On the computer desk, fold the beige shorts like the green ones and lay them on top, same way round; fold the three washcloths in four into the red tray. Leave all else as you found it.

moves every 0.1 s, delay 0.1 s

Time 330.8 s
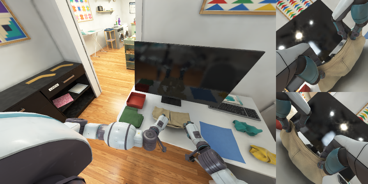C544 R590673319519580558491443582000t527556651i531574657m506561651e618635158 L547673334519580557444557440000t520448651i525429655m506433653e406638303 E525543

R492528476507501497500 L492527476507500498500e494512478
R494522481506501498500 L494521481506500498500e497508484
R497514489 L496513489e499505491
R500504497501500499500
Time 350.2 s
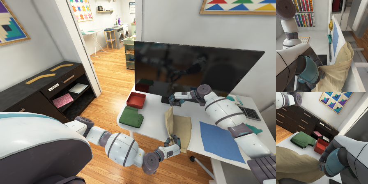C544 R578659371474596507410473536000t520552651i527569654m506566652e627614252 L562676307529546584406530516000t521448651i525429655m506433653e415638309 E525543

hold
hold
hold
hold
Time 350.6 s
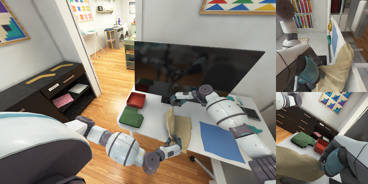C544 R579658371474596507410473535000t520552651i527569654m506566652e628614251 L562675307529546584406529517000t521448651i525429655m506433653e416638309 E525543

L500501500500500501500
hold
L500500500
hold
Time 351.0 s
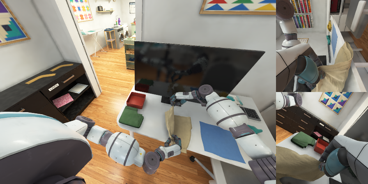C544 R579658371474596507410473535000t520552651i527569654m506566652e628614252 L562676307529546584406528517000t521448651i525429655m506433653e416638309 E525543

hold
hold
hold
hold
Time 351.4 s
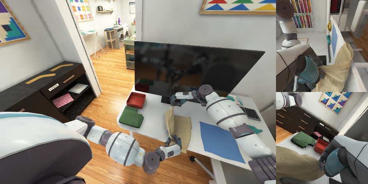C544 R579658371474596507410473535000t520552651i527569654m506566652e628614252 L562676307529546584406528517000t521448651i525429655m506433653e416638309 E525543

hold
hold
R507500498500500501500 L504500498501501502500
R514500496500501502500 L507500497502503504500
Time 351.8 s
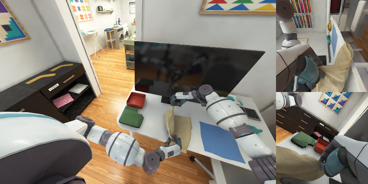C544 R580658371474596507410473535000t520552651i527569654m506566652e628614251 L563676307529546584405528518000t521448651i525429655m506433653e417638309 E525543

R522501494501501503500 L511500496504505506500
R525502493501501503500 L514501496504506508500
R528504492501501504500e508499490 L516501495505506509500
R529506491500501504500 L516502495505506509500
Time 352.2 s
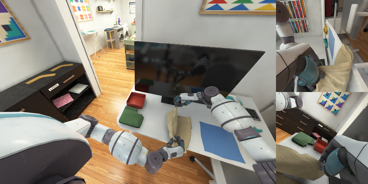C544 R589659369470595509412468536000t520552651i527569654m506566652e630614248 L568676305531544584405517526000t521448651i525429655m506434653e422637313 E525543

R530509491500501504500 L515503495505507510500e522494515
R529510492501501504500 L515505495505507510500e523492516
R528513492501502504500 L515506495505507510500
R527516492501501504500 L514508495504507510500
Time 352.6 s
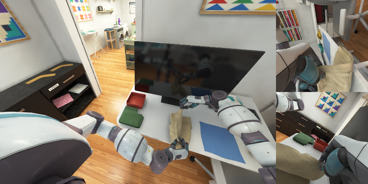C544 R601663365464593510415463538000t520552651i527569654m506566652e632615244 L574678303533542585407501536000t521448651i525429655m506434653e432635318 E525543

R525517493500501504500 L513508496505507510500
R523519494500501504500 L512509496505507510500
R521521494500501503500 L511510496505507510500
R519523494501501503500 L510511497504507510500
